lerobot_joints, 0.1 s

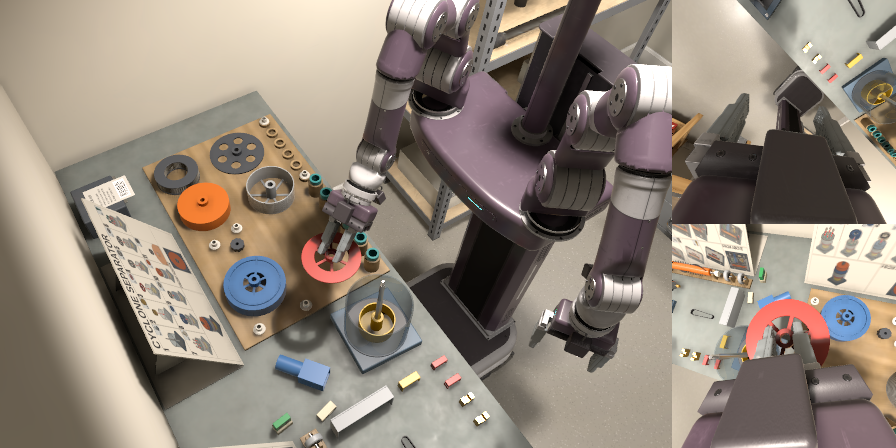R joints -25 11 42 113 2 -29 0, 455 -10 261, 63 27 -73, 40 -92 0, 27. L joints 52 2 20 123 0 35 -20, 234 411 320, 0 1 -100, 53 -85 0, 94. Torso joints 850. Base. Camera 806 540 1313, -31 -47 -82, -85 53 1
{"right_j1.pos": -24.7, "right_j2.pos": 11.0, "right_j3.pos": 41.7, "right_j4.pos": 112.8, "right_j5.pos": 1.6, "right_j6.pos": -28.9, "right_j7.pos": -0.5, "right_grip.pos": 28, "left_j1.pos": 52.0, "left_j2.pos": 1.5, "left_j3.pos": 20.3, "left_j4.pos": 123.1, "left_j5.pos": -0.1, "left_j6.pos": 34.6, "left_j7.pos": -19.9, "left_grip.pos": 100, "t1.pos": 849.7, "forward.pos": 0.0, "left.pos": 0.0, "turn_left.pos": 0.0}

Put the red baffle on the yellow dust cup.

{"right_j1.pos": -27.4, "right_j2.pos": 10.4, "right_j3.pos": 38.8, "right_j4.pos": 111.2, "right_j5.pos": 1.6, "right_j6.pos": -23.7, "right_j7.pos": -0.7, "right_grip.pos": 0, "left_j1.pos": 52.0, "left_j2.pos": 1.5, "left_j3.pos": 20.3, "left_j4.pos": 123.1, "left_j5.pos": -0.1, "left_j6.pos": 34.6, "left_j7.pos": -19.9, "left_grip.pos": 100, "t1.pos": 849.6, "forward.pos": 0.0, "left.pos": 0.0, "turn_left.pos": 0.0}
